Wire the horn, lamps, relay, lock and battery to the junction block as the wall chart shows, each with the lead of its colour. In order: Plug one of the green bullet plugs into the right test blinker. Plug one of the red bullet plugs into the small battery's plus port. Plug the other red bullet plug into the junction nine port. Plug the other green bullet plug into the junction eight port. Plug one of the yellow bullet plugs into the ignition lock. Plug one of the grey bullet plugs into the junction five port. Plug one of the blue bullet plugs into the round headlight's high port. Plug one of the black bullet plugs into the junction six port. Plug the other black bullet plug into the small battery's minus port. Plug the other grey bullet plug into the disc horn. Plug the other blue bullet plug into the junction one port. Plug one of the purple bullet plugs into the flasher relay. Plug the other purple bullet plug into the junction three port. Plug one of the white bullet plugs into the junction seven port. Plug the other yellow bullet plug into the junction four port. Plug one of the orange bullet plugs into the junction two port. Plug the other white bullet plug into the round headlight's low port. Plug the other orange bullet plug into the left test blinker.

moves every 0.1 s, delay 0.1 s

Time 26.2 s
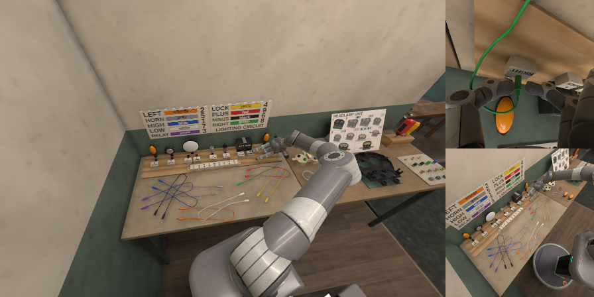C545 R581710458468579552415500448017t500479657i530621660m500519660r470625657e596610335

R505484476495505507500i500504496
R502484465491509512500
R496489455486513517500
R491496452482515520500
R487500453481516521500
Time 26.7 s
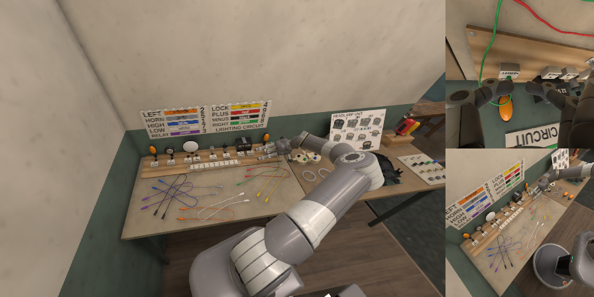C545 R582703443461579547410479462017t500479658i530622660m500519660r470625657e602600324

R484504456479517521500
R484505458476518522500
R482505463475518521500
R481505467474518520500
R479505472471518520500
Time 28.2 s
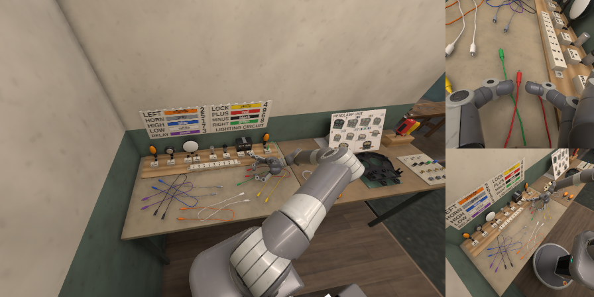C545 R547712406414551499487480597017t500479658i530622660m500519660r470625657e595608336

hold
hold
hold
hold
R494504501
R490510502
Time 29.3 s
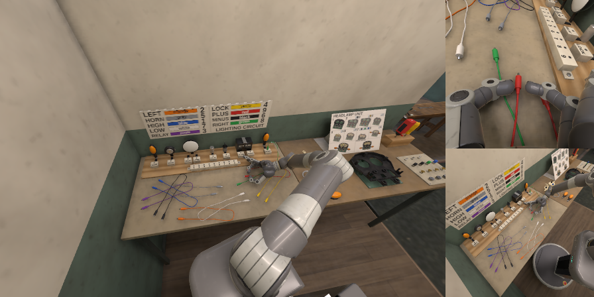C545 R540720407413549500490482598017t500479658i530622660m500519660r470626656e593614339

R499509500t500504500i500503497m500496500
Rt500504501
Rt500504501m500496501
Rt500504500m500496500
Rt500504500m500495500
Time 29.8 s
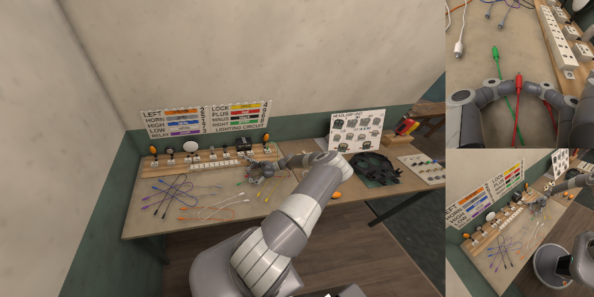C545 R540720408413550501490481598011t500481658i530621660m500516660r470627654e593615340

Rt500504500m500495500
Rt500504500m500495500
Rt500505500m500495500
Rt500503498i500503497m500495497r500497503
Rt500510495i500500499m500485491r500494506
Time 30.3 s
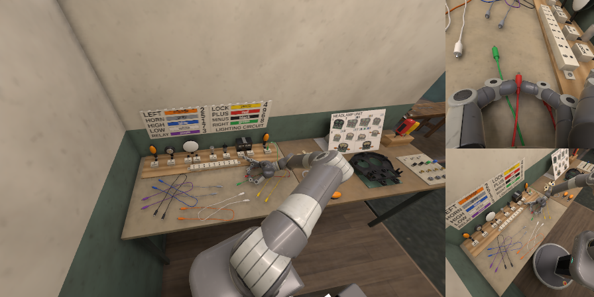C545 R540720408413550501490481598004t500483658i530621660m500511661r470628654e593614340

Rt500515491i500497503m500476484r500490508
Rt500517490i500494505m500474482
Ri500494505r500492507
R500505500t500518489i500493505
R500502499
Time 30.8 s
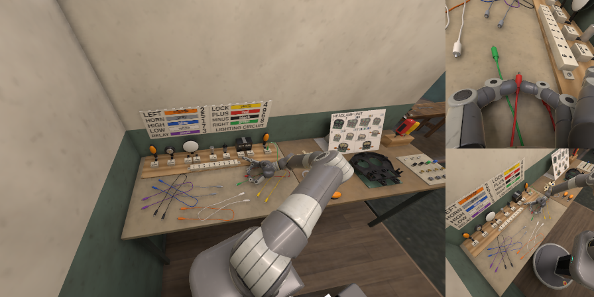C545 R540720408413550501490481598004t500483659i530615666m500510661r470626655e593614340

R500495499i500496503
R499487499i500495503
R499481500t500518488i500496502m500474481r500493506
R500480500t500517489i500498501m500475483r500492506
R501485500t500514492i500495503m500480488r500492506
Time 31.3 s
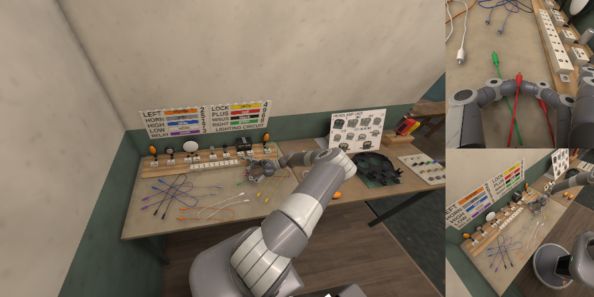C545 R540715407413549500490482598004t500483659i530606671m500510661r470619662e593610338

R500491500t500510494i500493504m500486492r500492506
R499496500i500495503r500492505
Ri500498501r500492505
Ri500499500r500492505
Rr500492505
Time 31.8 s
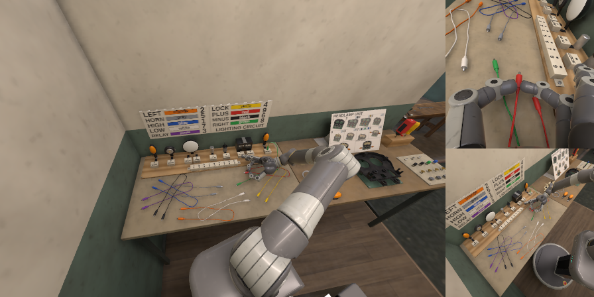C545 R540710407413549500490483598004t500484659i530600674m500511661r470607670e593606338

R500499500
R499495502504498497500i500498501r500497502
R498491507511496494500
R497489515520493490500i500497501m500484491r500500499
R495488522526489485500r500501499
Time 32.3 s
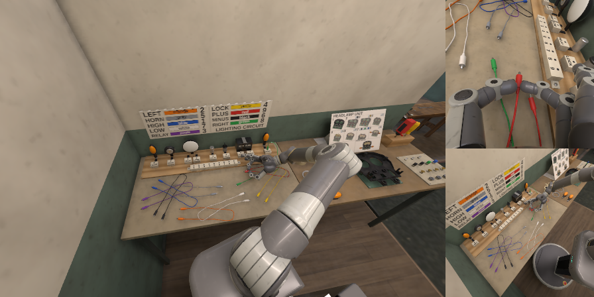C545 R539709409415553501486476596004t500484659i530598675m500511661r470600675e592603337

R494489526529486482500t500512493m500482489r500501499
R493490527530485480500t500514491i500498500m500480486r500497501
R493491527529483479500t500515490m500477484r500497501
R493492527528482478500t500517489m500475482r500497501
R493493527526482477500t500518488m500473480r500497501
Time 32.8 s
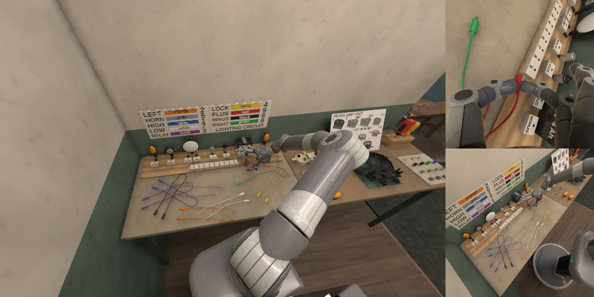C545 R536703423435574515448442563004t500484660i530594676m500510662r470597675e587589337

R493492527525481477500
R493492527523479475500
R493493527521479474500
R492493527519479473500
R494495526518479472500
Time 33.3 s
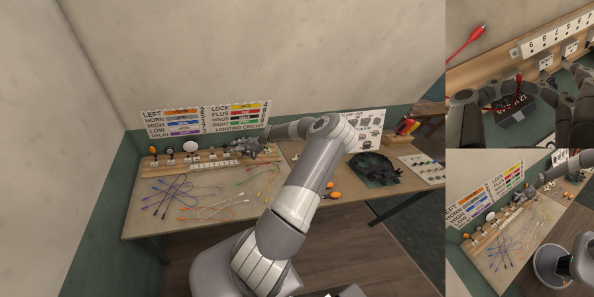C545 R533700439463587533410458508004t500483660i530594676m500510661r470595676e575577341

R494499523515482474500
R495504519511485478500
R497508513507490485500
R500510506504495491500
R502507501502498495500
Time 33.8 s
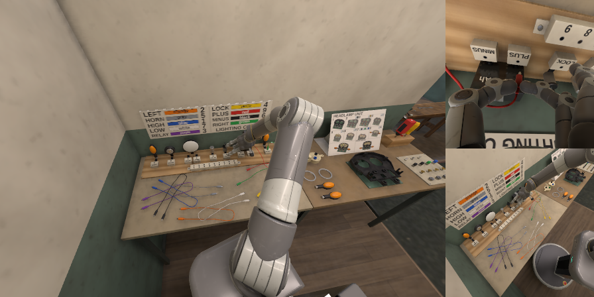C545 R531700451487587547404501471003t500483660i530594676m500510661r470595676e553570349

R500502500t500518489i500500501m500475483
Rt500516490i500499501m500477485r500499501
Rt500513492i500496502m500482489r500496502
Rt500511493i500497501m500485491r500497501
Ri500499500r500499500
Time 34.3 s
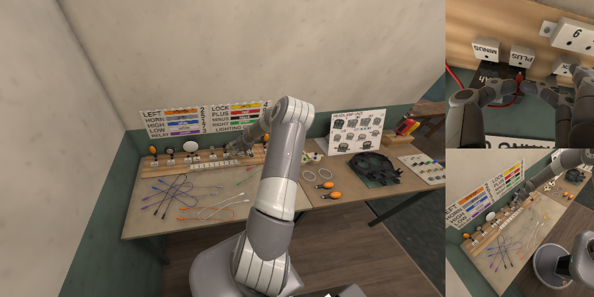C545 R531702451490587548405506469003t500484660i530593677m500510662r470594677e548570351

R501503499i500502499r500501499
R502508499500501501500
R502511499
R501510500
R500508500
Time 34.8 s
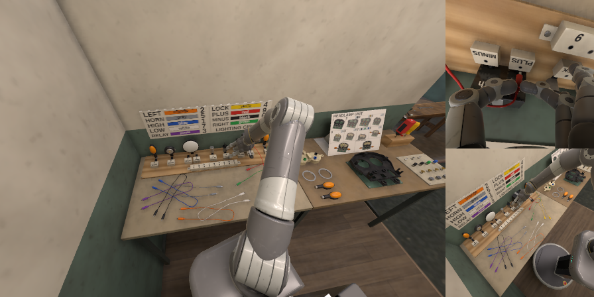C545 R531705451489587548405505470003t500484660i530593677m500510662r470593677e549572352

R500506500i500501500r500501500
R500504500
R500503499
Rt500512492m500483489r500501500
R500503500t500514491m500480488
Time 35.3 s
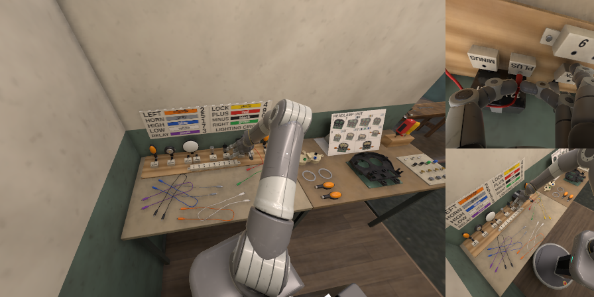C545 R531708451489587548405505470003t500484660i530595676m500510661r470594676e549573353

R500504500t500515490m500478486
R500504499t500517489m500476484
R500505499t500518488m500474482
R500505499t500519487m500473481
hold
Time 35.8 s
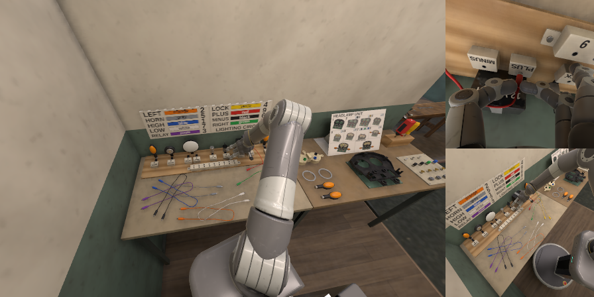C545 R532708451489587549405505470003t500484660i530595676m500510661r470595676e549574353

hold
hold
hold
R500504499
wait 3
R500506499
R500507499
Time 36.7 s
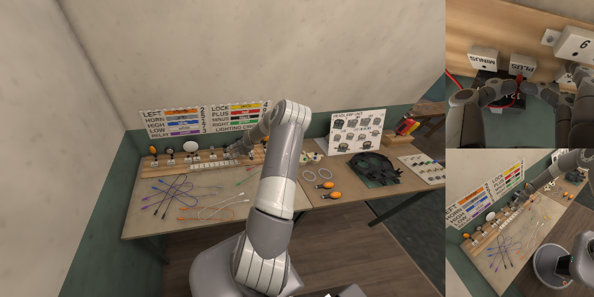C545 R532708451489587549405505470003t500483660i530595676m500510661r470595676e549574353

R499509499
R499511499
R500512498
R500513497
hold
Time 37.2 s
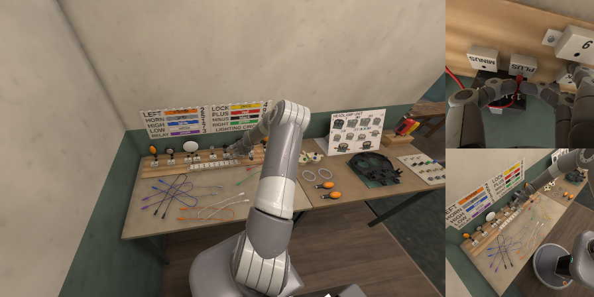C545 R532709452490586549405506470003t500483660i530595676m500509660r470595676e548574354

R498512498
hold
R498508497
R499505497
hold
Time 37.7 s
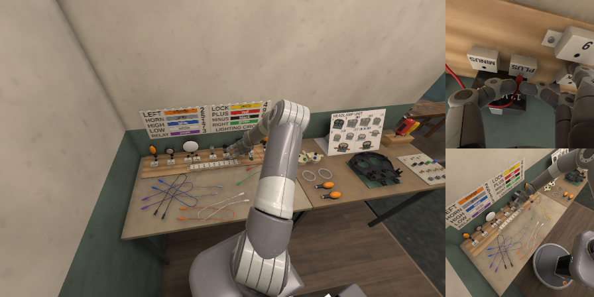C545 R532709452490586549405506470003t500483660i530595676m500509659r470595676e548574354

hold
R500500500500500500500
hold
hold
hold
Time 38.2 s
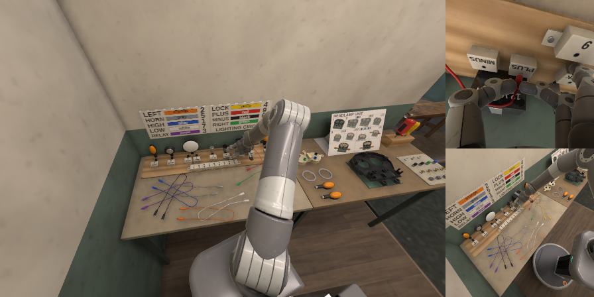C545 R532708451490586549405506470003t500483661i530595676m500509660r470595676e548574353

hold
Rt500517489i500505498m500479487r500504498
Rt500508493i500517491m500493494r500517491
Rt500499496i500517491m500506499r500521488
Rt500497497i500524483m500510500r500519488
Rt500495499i500517487m500510501r500513490
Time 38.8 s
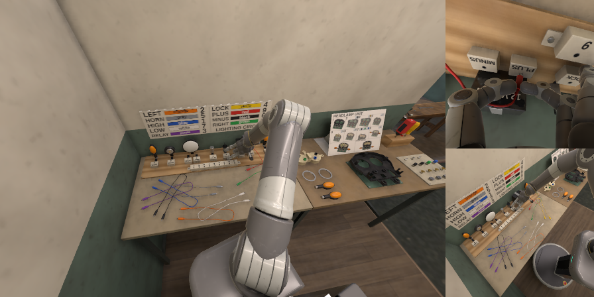C545 R532709451490587549405506470005t500483658i530610669m500511659r470612667e548574353

Rt500496500i500514488m500507501r500509493
Rt500498500i500508493m500502500r500507494
Ri500502498
R499502501496499500500m500499500
R498503502492497500500i500498502
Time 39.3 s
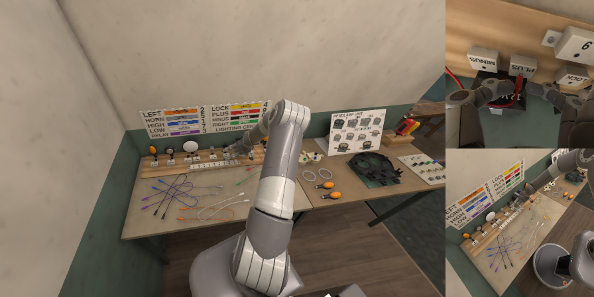C545 R532709451490587548405505470017t500479657i530626656m500519660r470624658e548574354

R498502503491496501500
R499500504491496501500
R499499503494497500500
Rt500501501
hold
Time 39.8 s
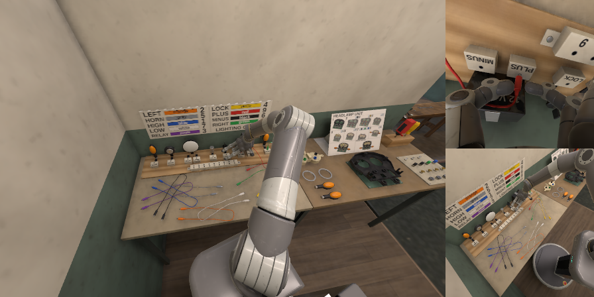C545 R531709452487593535407500464017t500479657i530625657m500519660r470625657e554580355

Rt500500501m500499500
Rm500496500
Rt500499500
Rm500496500
Rm500495500
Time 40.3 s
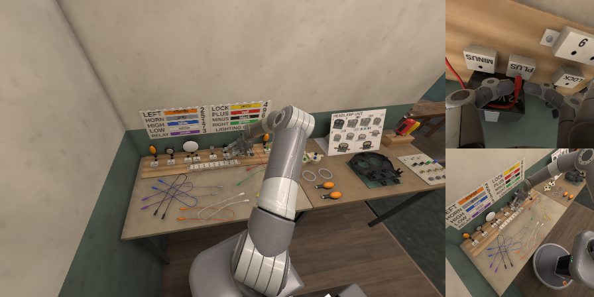C545 R531709453487593535407500464014t500479658i530625657m500516660r470625657e554580355

hold
Rm500495500
Rm500495500
Rm500495500
Rt500505498i500499501m500495497r500499500
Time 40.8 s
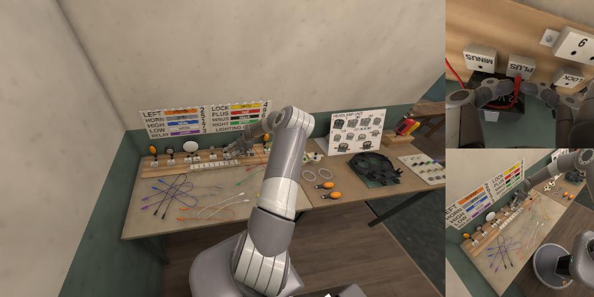C545 R531709453487593535407500464009t500478658i530625657m500510660r470625657e554580355

Rt500510496i500495504m500490494r500495504
R500500500499500500500t500513494i500491508m500486491r500492506
Rr500492506
R501501500i500492506m500485491r500492506
R501503500t500511495i500492506m500483490r500492505
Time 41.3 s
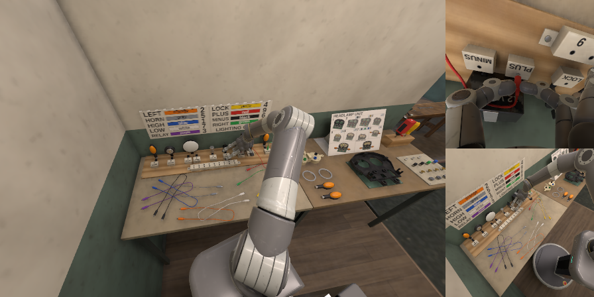C545 R530709452487593534407500464005t500482657i530617664m500510660r470616663e554581355

R501504500t500512494i500492506m500480488r500492505
R502506500500500500500t500514493i500492505m500478486r500492505
R502509500t500515491i500496503m500476483r500492505
R501511499t500516491m500474482r500492504
R501513499i500498501r500492504
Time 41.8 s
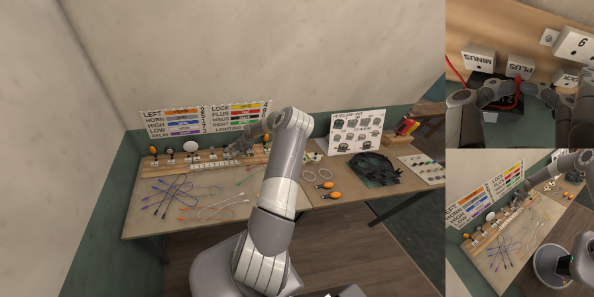C545 R530710453486593535407500464005t500482657i530607671m500510660r470605671e554581356

R501514499i500500499m500474483r500493504
R502513499
Rr500496503
R502508499
R501503499
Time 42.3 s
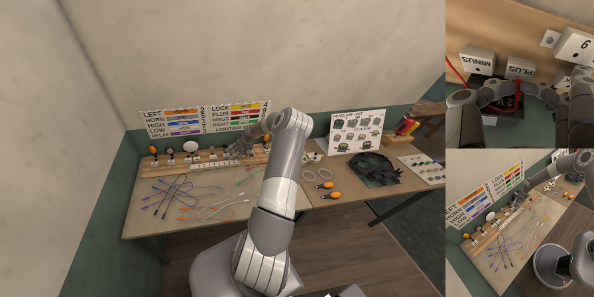C545 R530711453486593535407500464005t500482657i530602674m500511660r470596676e554582356

R501502499
R501502499
hold
hold
R500500500500500500500
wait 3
Ri500505497
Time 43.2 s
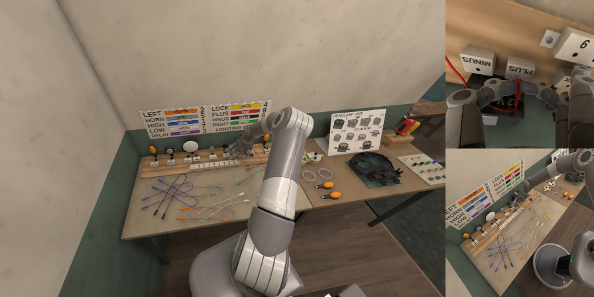C545 R530711453486593535407500464004t500483658i530601674m500510661r470595677e554582356

Rt500511494i500515490m500481487r500507496
Rt500503498i500517488m500496495r500520488
Rt500497500i500520484m500507499r500522487
Rt500496500i500520484m500508499r500519487
Rt500495501m500508500r500513489
Ri500513488r500506495
